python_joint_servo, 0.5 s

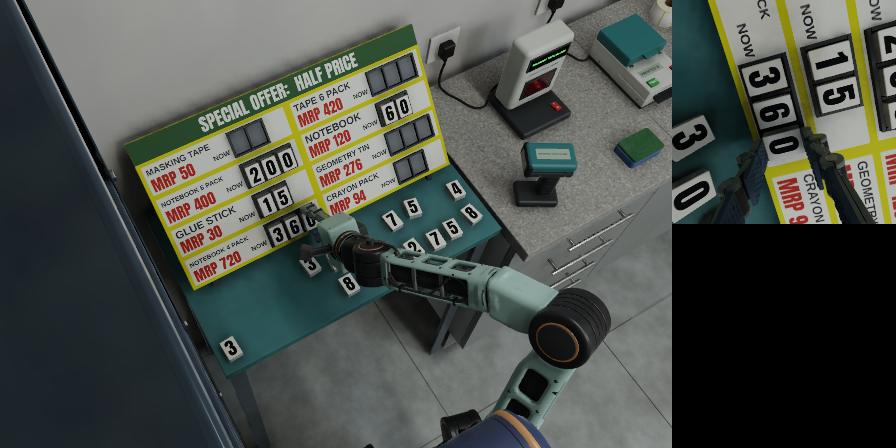R joints 63 23 89 123 -86 26 -13, 585 125 82, 75 15 -65, 64 12 76, 41. Torso joints 178. Base. Camera -84 331 1334, 45 -17 -87, -33 -94 2
arm.servo_j([1.104, 0.405, 1.560, 2.147, -1.504, 0.450, -0.231])
arm.gripper.move(0.041)
torso.move(0.178)
base.move(0.000, 0.000, 0.000)

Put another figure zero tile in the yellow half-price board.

arm.servo_j([1.076, 0.410, 1.532, 2.139, -1.517, 0.452, -0.223])
arm.gripper.move(0.056)
